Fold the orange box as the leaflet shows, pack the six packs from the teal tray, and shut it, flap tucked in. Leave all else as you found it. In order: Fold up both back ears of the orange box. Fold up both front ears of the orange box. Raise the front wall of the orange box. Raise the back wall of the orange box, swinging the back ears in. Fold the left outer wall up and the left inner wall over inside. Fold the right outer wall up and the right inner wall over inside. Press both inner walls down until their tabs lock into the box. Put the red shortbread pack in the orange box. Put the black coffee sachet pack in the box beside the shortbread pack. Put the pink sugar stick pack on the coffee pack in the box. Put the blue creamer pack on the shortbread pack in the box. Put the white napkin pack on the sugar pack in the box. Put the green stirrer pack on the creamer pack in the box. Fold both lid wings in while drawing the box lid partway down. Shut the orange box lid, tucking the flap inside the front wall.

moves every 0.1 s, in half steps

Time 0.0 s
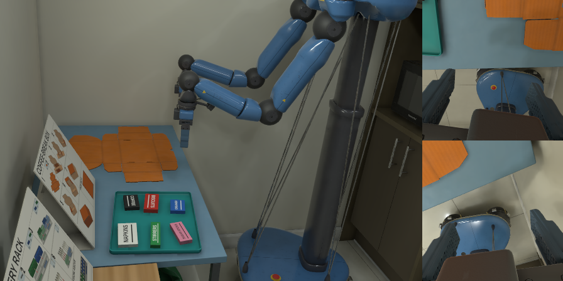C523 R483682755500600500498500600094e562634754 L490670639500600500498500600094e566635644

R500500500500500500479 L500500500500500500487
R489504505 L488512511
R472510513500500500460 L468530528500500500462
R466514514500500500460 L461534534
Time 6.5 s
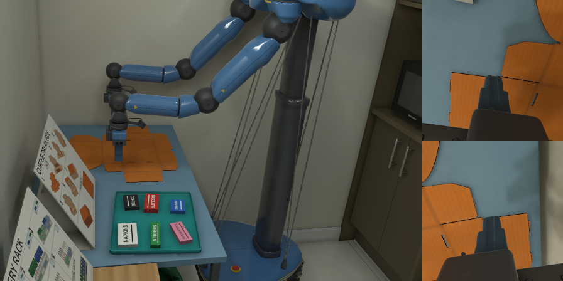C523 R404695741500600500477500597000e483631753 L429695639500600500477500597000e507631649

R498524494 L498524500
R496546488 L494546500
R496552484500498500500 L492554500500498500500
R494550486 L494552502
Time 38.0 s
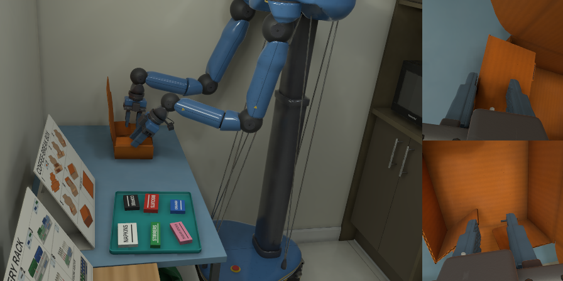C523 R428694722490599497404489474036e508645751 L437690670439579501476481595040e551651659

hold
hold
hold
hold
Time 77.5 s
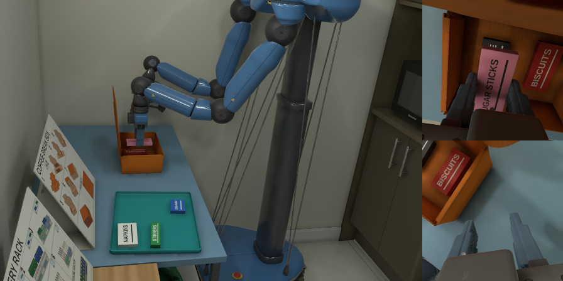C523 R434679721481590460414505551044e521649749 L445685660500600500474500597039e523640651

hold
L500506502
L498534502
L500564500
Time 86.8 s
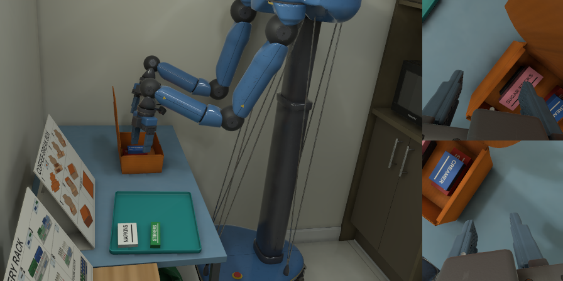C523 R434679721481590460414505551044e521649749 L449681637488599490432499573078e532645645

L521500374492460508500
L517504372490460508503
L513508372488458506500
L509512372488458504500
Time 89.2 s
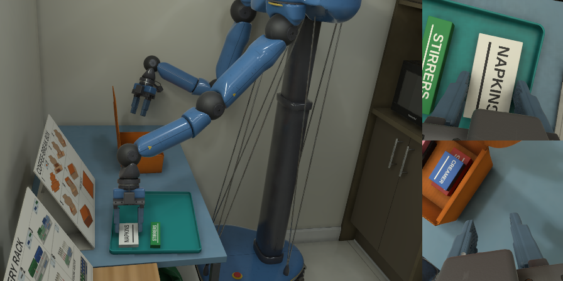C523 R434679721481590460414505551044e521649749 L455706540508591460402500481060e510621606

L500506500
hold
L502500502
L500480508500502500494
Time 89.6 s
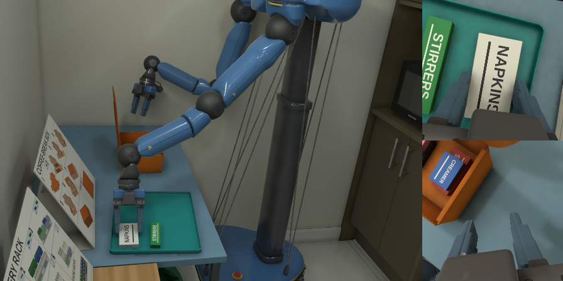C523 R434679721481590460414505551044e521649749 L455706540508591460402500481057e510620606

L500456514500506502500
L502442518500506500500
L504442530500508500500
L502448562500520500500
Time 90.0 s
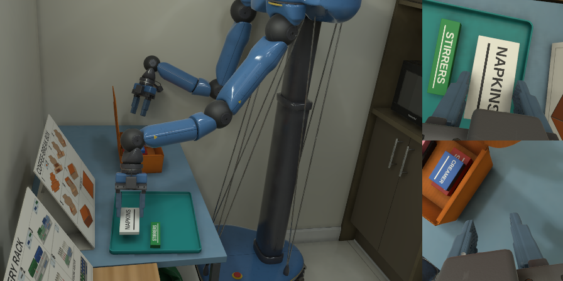C523 R434679721481590460414505551044e521649749 L455695545505591460401499486058e518630613

L505456592500530498500
L505462606500536498500
L505466614500538500500
L507470618500540500500
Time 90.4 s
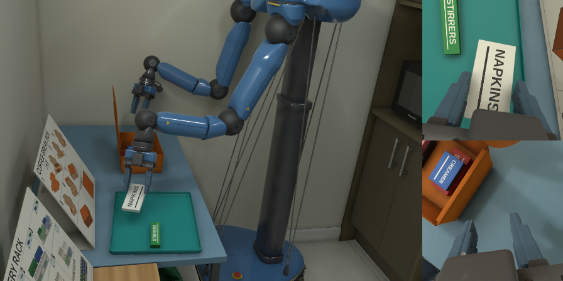C523 R434679721481590460414505551044e521649749 L456686567494591459401499512057e530642627

L507474620500540498500
L507478620500540498500
L509482620500542498500
L509486620502544498500
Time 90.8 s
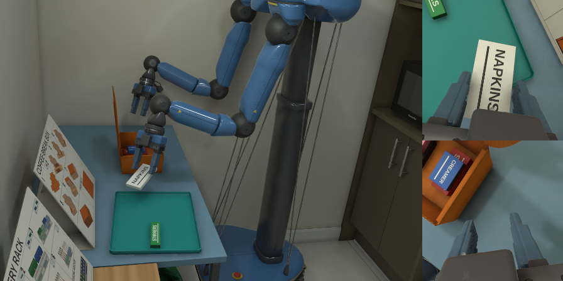C523 R434679721481590460414505551044e521649749 L458681597481591463411501546057e542648638

L507490620502544500500
L503494622500544500500
L497498622500544500500
L489502622502546500500
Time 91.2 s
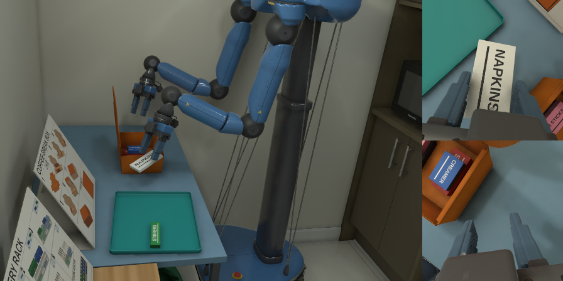C523 R434679721481590460414505551044e521649749 L458680620471591470428501570057e551650644

L481506620502546498500
L473512618502546498500
L465514616502544500500
L461516616502544502500
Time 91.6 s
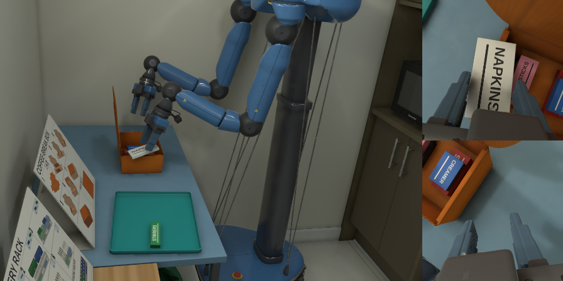C523 R434679721481590460414505551044e521649749 L453682646464591482456501590057e550650647

L461516606500542500500
L475510566500526500500
L492502524502510500500
hold
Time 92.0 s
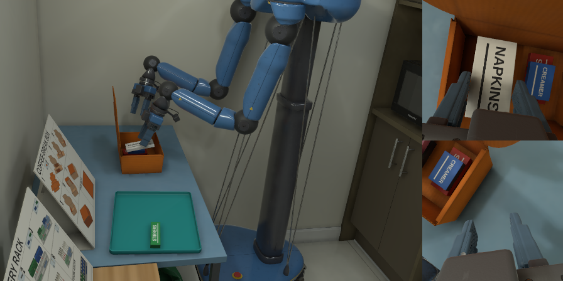C523 R434679722481590460414505551044e521649749 L447684661461591489475500597057e546649650

hold
L500500500
hold
L498516500
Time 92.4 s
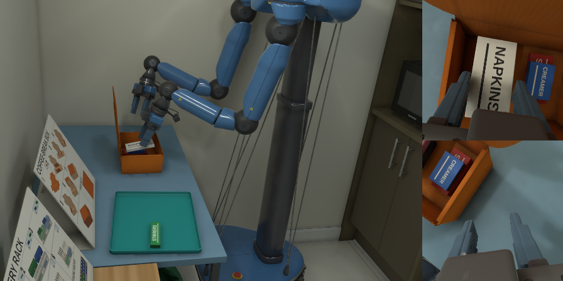C523 R434679721481590460414505551044e521649749 L447685661461591490475500597057e546649650

L500544500
L500560500
L500556500
L502544498
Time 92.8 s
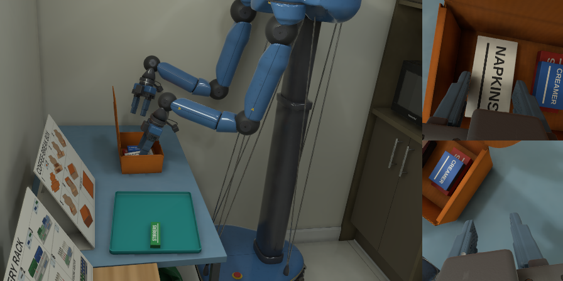C523 R434679721481590460414505551044e521649749 L447697661461591490475500597057e548649650

L502532500
L500520500500500500514
L500512500500500500511
hold
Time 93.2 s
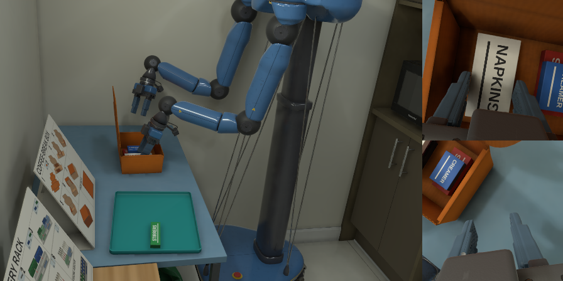C523 R434679721481590460414505551044e521649749 L447699661460591489475500597057e548649649

hold
L500510500
hold
L502470500
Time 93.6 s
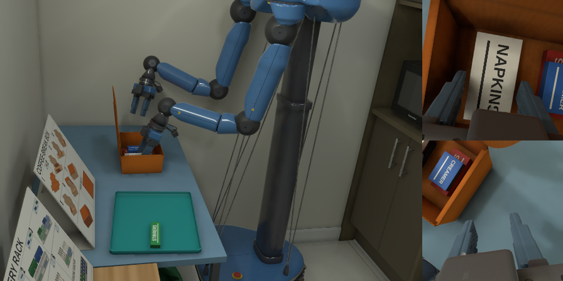C523 R434679721481590460414505551044e521650749 L447700661461591489475500597068e548650649

L504422496500498500500
L508406472502488496494
L515428432504472492500
L521458402504462490491
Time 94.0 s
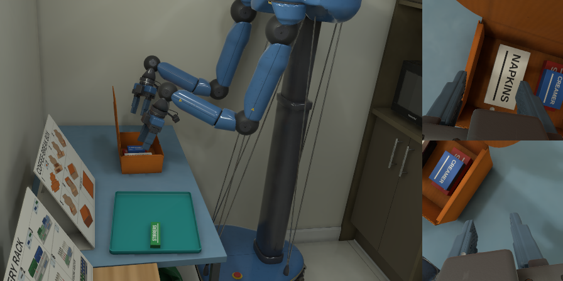C523 R434679722481590460414505551044e521649749 L450683651466593486462500592059e546649649

L525482388504458488500
L529496382506456488497
L529504382506458490500
L529508382506458490500
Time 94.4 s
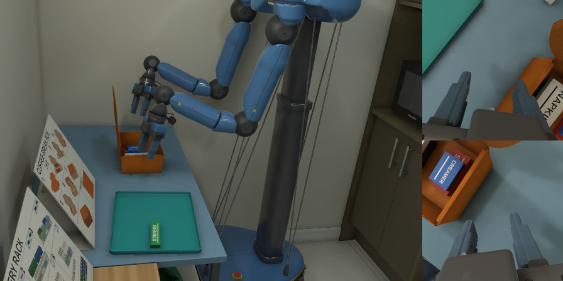C523 R434679721481590460414505551044e521649749 L456683625479596482435500576056e545649644

L529510384508458490500
L527510384508460492500
L527510382508460494500
L529510382508460494503
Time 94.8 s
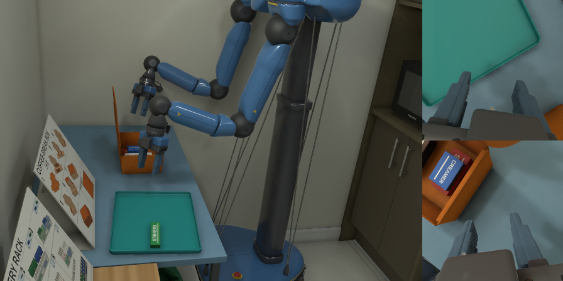C523 R434679721481590460414505551044e521649749 L462685599489598484415499552056e541648637

L529512386510458494500
L529512386510458494500
L529512384510460496500
L527512384510460498496
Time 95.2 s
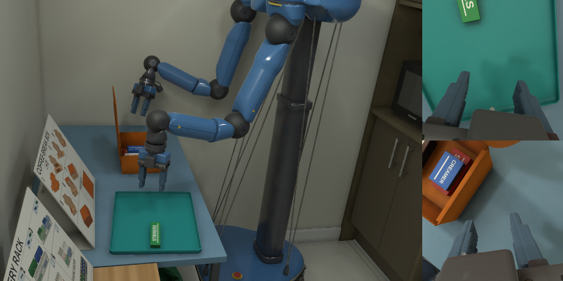C523 R434679721481590460414505551044e521649749 L468688573497600491403499523059e535644625

L527512386510460498500
L529512386510460498500
L529514386510460500505
L521510412508470500500
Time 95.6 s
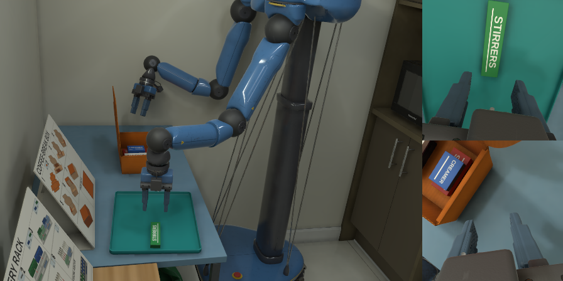C523 R434679721481590460414505551044e521649749 L474691549500600499400500492054e530636609

L510502458504486500500
hold
hold
hold
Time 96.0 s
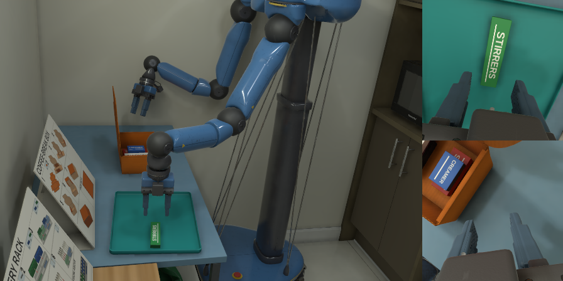C523 R434679721481590460414505551044e521649749 L475691546500600500401500489054e529633605

hold
hold
hold
hold
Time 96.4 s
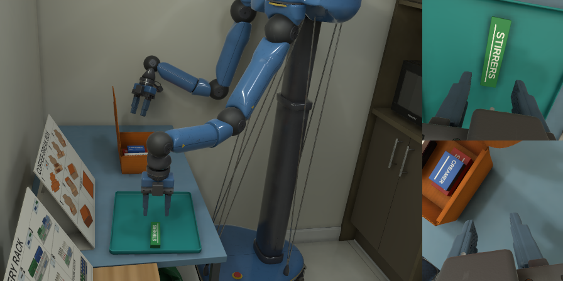C523 R434679721481590460414505551044e521649749 L475691546500600500401500489054e529633605

L502528490500500500503
L504556480
L504558480
L502550488
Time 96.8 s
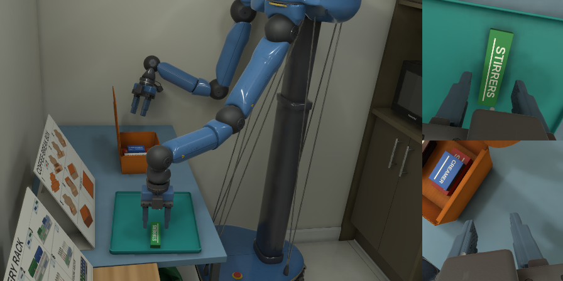C523 R434679721481590460414505551044e521649749 L475702542500600500401500489056e527630602

L502544494498500502503
L502536500498500500466
L500520502
hold
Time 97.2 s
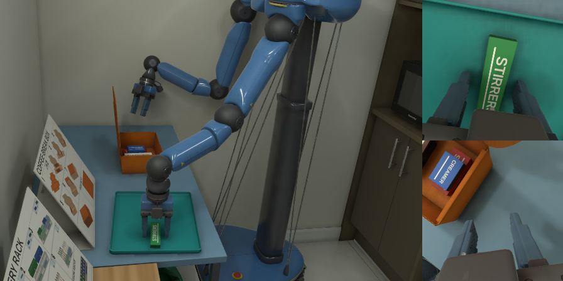C523 R434679721481590460414505551044e521649749 L475709542500600500401500489057e526629600

hold
hold
hold
hold
hold
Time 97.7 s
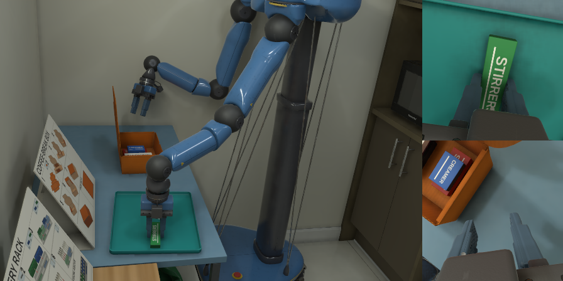C523 R434679721481590460414505551044e521649749 L475708542500600499401500489029e526629600

L500492502500502502493
L498454512500504502504
L494416528500508500500
L488420564498520500500
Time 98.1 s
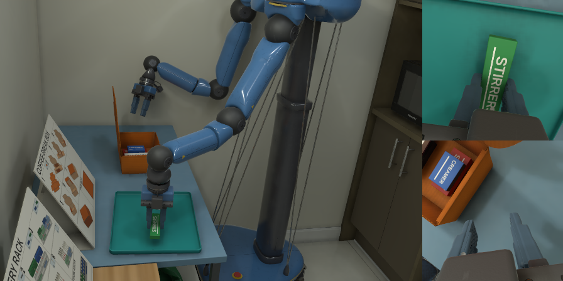C523 R434679721481590460414505551044e521649749 L474699545499600499400499493029e529633604

L485442594496530502500
L481458610496534502500
L479468614498536502500
L479474616500536502500
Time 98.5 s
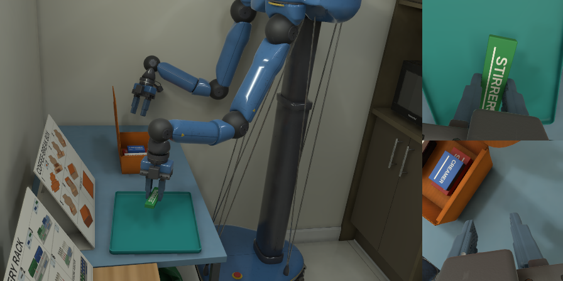C523 R434679722481590460414505551044e521649749 L470688568496600496402497518029e534642619

L481478616500536504500
L481482616500534504500
L481486618500534502500
L481488618500534502500
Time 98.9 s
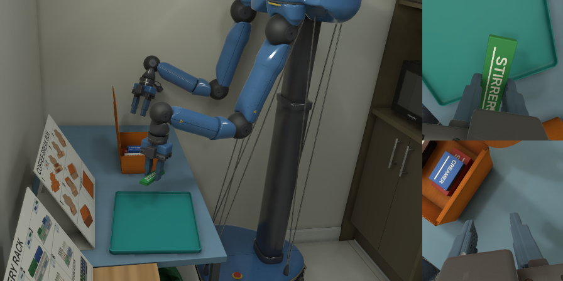C523 R434679721481590460414505551044e521649749 L466684593493600496410495543029e539646631

L481490618500534502500
L479492618502534502500
L475494618502532502500
L473498616502532500500
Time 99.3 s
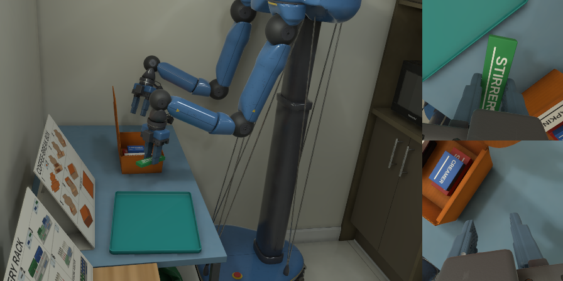C523 R434679721481590460414505551044e521649749 L461682619491600498424494564029e541648639

L471500616502532498500
L467502616502532498500
L463504614500532496500
L461504612500532496500
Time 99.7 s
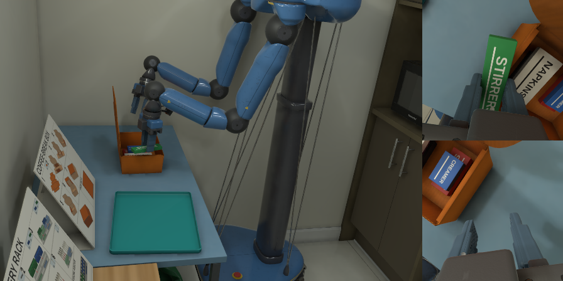C523 R434679721481590460414505551044e521649749 L455682641492600500439495579029e535646645

L461506612502530496500
L459508612500530496500
L457508610498532494500
L455508610498530494500
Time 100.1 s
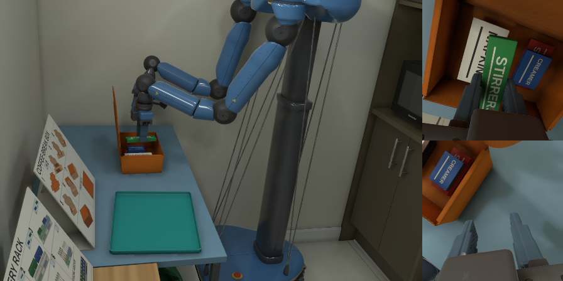C523 R434679721481590460414505551044e521649749 L445685669497600500462499593029e523640654

L459508602500528496500
L474504562500518498500
L492500520
L500500500
